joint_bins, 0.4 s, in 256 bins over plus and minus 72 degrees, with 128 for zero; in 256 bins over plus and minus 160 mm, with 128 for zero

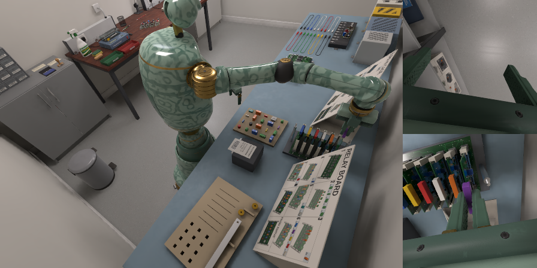R joints 94 14 83 59 58 116 -142, 480 -609 1005, 0 0 -100, 52 -85 1, 9. L joints 14 -3 -23 91 42 -122 65, 398 105 706, 0 0 -100, 0 100 0, 110. Torso joints 327. Base. Camera -166 -869 1697, 16 62 -77, 89 -42 -15

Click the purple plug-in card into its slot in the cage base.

125 128 129 127 132 125 130 0 128 128 128 128 128 128 128 255 128 128 128 128
